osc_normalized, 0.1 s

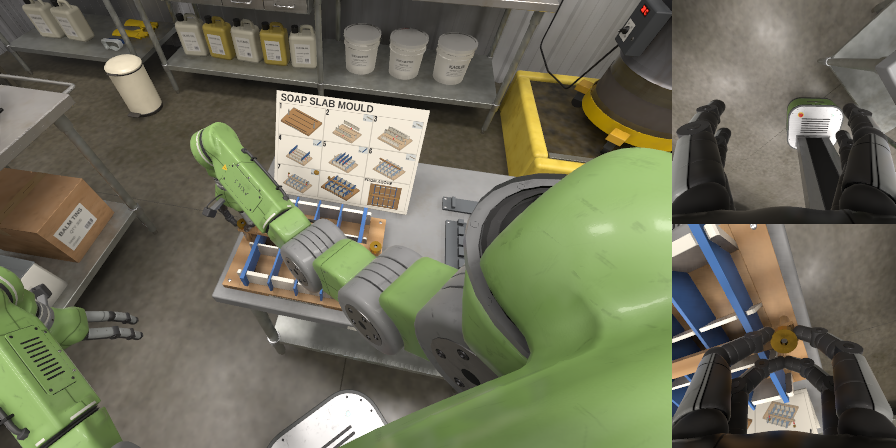R 629 -105 89, -1 1 -100, 89 46 0, 19, tips 18 -17 145, 18 18 146, -18 5 140, -18 -5 139. L 477 269 128, 0 0 -100, 0 -100 0, 126, tips 18 74 147, 18 -74 147, -18 -74 147, -18 74 147. Base. Head -33 55. Camera 94 -39 773, 48 -31 -82, -55 -84 0

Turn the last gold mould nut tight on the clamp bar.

[0.007, -0.015, 0.004, -0.004, -0.005, -0.005, 0.92, -0.001, -0.080, 0.040, -0.003, 0.112, 0.065, 0.000, 0.069, 0.038, 0.000, -0.069, 0.038, 0.000, 0.000, 0.000, 0.000, 0.000, 0.000, -1.00, 0.000, 0.000, 0.000, 0.000, 0.000, 0.000, 0.000, 0.000, 0.000, 0.000, 0.000, 0.000, 0.000, 0.000, 0.000, 0.000, 0.000]
